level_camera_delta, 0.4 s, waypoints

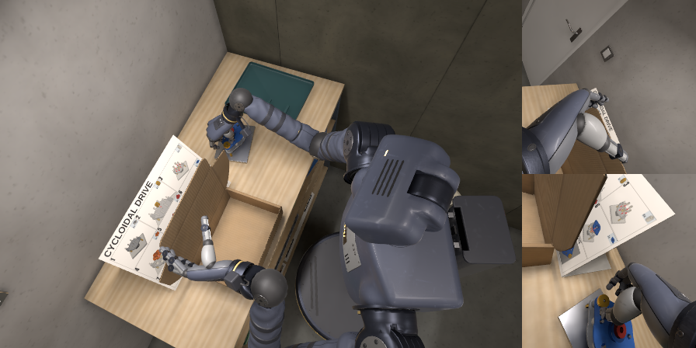R -255 1090 594, 0 100 0, -95 0 -32, 22, tips 10 20 125, 15 70 125, 6 43 74, -10 40 66, -21 39 59. L -253 749 182, -51 5 86, 82 -27 51, 96, tips 15 12 123, 21 -106 124, 4 -106 125, -13 -107 122, -28 -104 102. Base. Camera 1198, -10 91 40, 99 11 0

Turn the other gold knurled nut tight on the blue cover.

R498500477500500500494t509507499i500500501m500500500r500499499l500500500 L499501498500500500500 B500500501
